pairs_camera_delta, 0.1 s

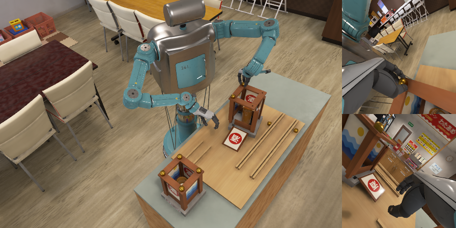R 226 62 1461, 32 72 61, 80 14 -58, 46, tips 15 16 124, 21 77 125, 5 77 125. L 423 -177 1508, 10 68 73, 27 69 -68, 14, tips 18 -34 124, 27 -63 126, 6 -61 125. Base. Camera 2101, -10 -68 -73

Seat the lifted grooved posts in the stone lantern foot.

R: position x=+48 y=+7 z=+24 rotation rx=-1.8 ry=-2.1 rz=-5.4 grip=+1 thumb thumb_x=+0 thumb_y=-1 thumb_z=+0 index index_x=+0 index_y=+0 index_z=+0 | L: position x=+0 y=-1 z=-1 rotation rx=-0.3 ry=+0.2 rz=-0.1 grip=-14 thumb thumb_x=+3 thumb_y=-34 thumb_z=-17 index index_x=-6 index_y=+20 index_z=-7 middle middle_x=+0 middle_y=+17 middle_z=-9 | base forward=+0 left=+0 turn_left=+0.0
